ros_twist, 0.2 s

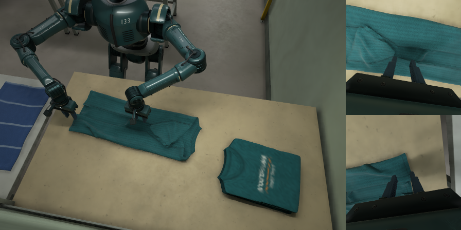R 523 -159 887, 9 0 -100, -8 -100 -1, 35. L 484 202 922, 1 1 -100, -14 -99 -1, 35. Base. Camera 967 458 1934, -47 -9 -88, -20 98 1

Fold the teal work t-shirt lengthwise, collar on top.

right_twist: {linear: {x: 0.006, y: -0.016, z: -0.026}, angular: {x: 0.09, y: 0.06, z: 0.00}}
right_gripper: {position: 0.035}
left_twist: {linear: {x: -0.066, y: -0.186, z: -0.008}, angular: {x: 0.05, y: -0.04, z: 0.03}}
left_gripper: {position: 0.035}
cmd_vel: {linear: {x: 0.000, y: 0.000}, angular: {z: 0.00}}
